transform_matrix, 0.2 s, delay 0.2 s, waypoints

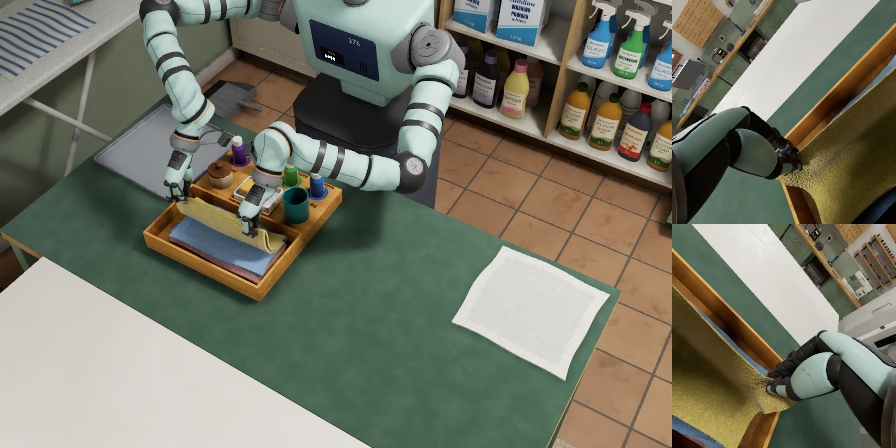R 627 -103 113, 0 0 -100, 100 3 0, 0, tips 13 31 106, 19 42 106, 4 42 105. L 620 87 113, 0 0 -100, -100 -4 0, 1, tips 13 -29 106, 18 -42 105, 5 -43 105. Base. Camera 1422 848 1333, -55 -38 -74, -55 84 -2
right matrix: -0.035 0.999 -0.005 0.627 0.999 0.035 0.005 -0.103 0.005 -0.004 -1.000 0.113; gripper: 0.000; thumb: 0.013 0.031 0.106; index: 0.019 0.042 0.106; middle: 0.004 0.042 0.105
left matrix: 0.037 -0.999 -0.003 0.620 -0.999 -0.037 0.000 0.087 -0.001 0.003 -1.000 0.113; gripper: 0.001; thumb: 0.013 -0.029 0.106; index: 0.018 -0.042 0.105; middle: 0.005 -0.043 0.105
base: 0.000 0.000 0.000

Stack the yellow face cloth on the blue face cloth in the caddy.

right matrix: -0.047 0.999 -0.001 0.642 0.999 0.047 -0.004 -0.103 -0.004 -0.002 -1.000 0.093; thumb: 0.016 0.061 0.092; index: 0.015 0.024 0.097; middle: 0.004 0.035 0.100
left matrix: 0.048 -0.999 -0.005 0.635 -0.999 -0.048 -0.001 0.087 0.001 0.005 -1.000 0.093; gripper: 0.000; thumb: 0.015 -0.059 0.093; index: 0.016 -0.024 0.097; middle: 0.004 -0.036 0.101
